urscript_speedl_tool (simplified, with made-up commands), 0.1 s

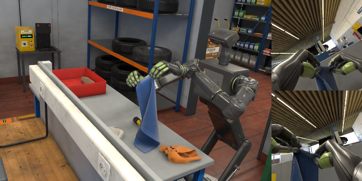R 53 455 1305, 14 12 -98, -66 -73 -19, 0, tips 15 43 122, 20 57 125, 4 56 124, -12 52 122, -28 54 109. L 120 407 1299, -78 57 -27, 49 82 30, 0, tips 16 -43 122, 21 -59 126, 4 -57 125, -13 -54 122, -28 -56 109. Base. Camera 1670, 3 36 93, 100 -8 0

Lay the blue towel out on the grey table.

right: speedl(in_tool([0.003, 0.003, 0.003, 0.00, 0.00, 0.00]), a=5)
right: rq_move(255)
right: set_thumb([0.000, 0.000, 0.000])
right: set_index([0.000, 0.000, 0.000])
right: set_middle([0.000, 0.000, 0.000])
right: set_ring([0.000, 0.000, 0.000])
right: set_little([0.000, 0.000, 0.000])
left: speedl(in_tool([-0.008, 0.004, -0.007, 0.00, 0.00, 0.00]), a=5)
left: rq_move(227)
left: set_thumb([-0.001, 0.041, 0.007])
left: set_index([0.001, -0.025, 0.002])
left: set_middle([0.000, -0.022, 0.004])
left: set_ring([0.000, -0.017, -0.001])
left: set_little([0.000, -0.020, 0.000])
set_base([0.000, 0.000, 0.00])
